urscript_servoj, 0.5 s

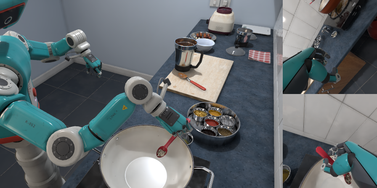R joints 57 42 -20 84 19 -89 77, 464 -319 250, 46 16 -88, 40 -91 5, 4, tips 11 19 73, 12 38 73, 4 29 43, -7 28 39, -14 27 35. L joints 34 51 -22 130 70 -84 2, 298 119 182, 0 0 -100, -64 77 0, 16, tips 10 -13 72, 11 -48 73, 4 -29 49, -6 -27 43, -14 -26 39. Torso joints 445. Camera 237 -654 655, 26 76 -60, 95 -32 0
servoj([1.0013, 0.7285, -0.3404, 1.4638, 0.3244, -1.5607, 1.3456]) # right
rq_move(238) # right
set_thumb([0.011, 0.019, 0.073]) # right
set_index([0.012, 0.038, 0.073]) # right
set_middle([0.004, 0.029, 0.043]) # right
set_ring([-0.007, 0.028, 0.039]) # right
set_little([-0.014, 0.027, 0.035]) # right
servoj([0.5854, 0.8849, -0.3850, 2.2725, 1.2208, -1.4715, 0.0420]) # left
rq_move(191) # left
set_thumb([0.010, -0.013, 0.072]) # left
set_index([0.011, -0.048, 0.073]) # left
set_middle([0.004, -0.029, 0.049]) # left
set_ring([-0.006, -0.027, 0.043]) # left
set_little([-0.014, -0.026, 0.039]) # left
set_torso([0.445])

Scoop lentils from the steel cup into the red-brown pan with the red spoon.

servoj([0.4943, 0.8728, 0.0596, 1.8233, 0.5471, -1.2410, 1.4572]) # right
rq_move(255) # right
set_thumb([0.013, 0.025, 0.071]) # right
set_index([0.012, 0.034, 0.070]) # right
set_middle([0.004, 0.029, 0.044]) # right
set_little([-0.014, 0.027, 0.036]) # right
servoj([0.5872, 0.8833, -0.3866, 2.2694, 1.2199, -1.4717, 0.0405]) # left
rq_move(192) # left
set_thumb([0.011, -0.013, 0.072]) # left
